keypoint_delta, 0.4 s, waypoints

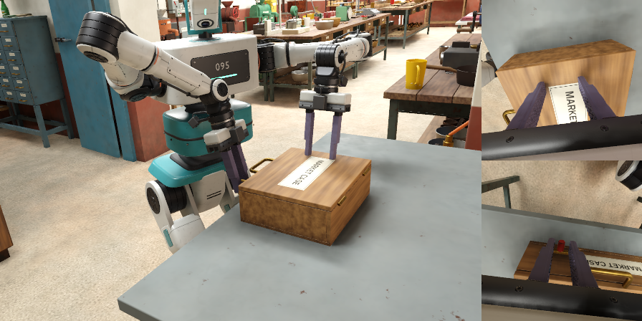R -28 477 981, 22 97 -14, 54 0 84, 27. L 193 423 1047, -10 98 -16, 84 0 -55, 60. Base. Camera 538, -2 38 92, 100 6 0

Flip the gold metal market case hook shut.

R505522497500500500500500500 L499506500501500498501500498 B500500500
